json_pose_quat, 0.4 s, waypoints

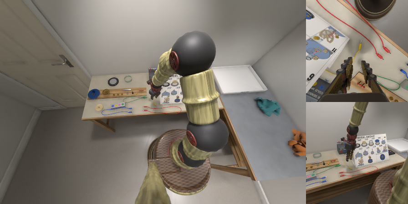R 504 139 111, 17 5 -98, -61 79 -7, 26. Base. Camera 37 187 926, 45 -4 -89, -8 -100 0
{"arm": {"position": [0.504, 0.139, 0.111], "rotation": [0.090, -0.326, 0.941, -0.006], "gripper": 0.026}, "base": [0.000, 0.000, 0.000]}

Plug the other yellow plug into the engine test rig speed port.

{"arm": {"position": [0.486, 0.137, 0.048], "rotation": [0.006, -0.245, 0.969, 0.002]}}
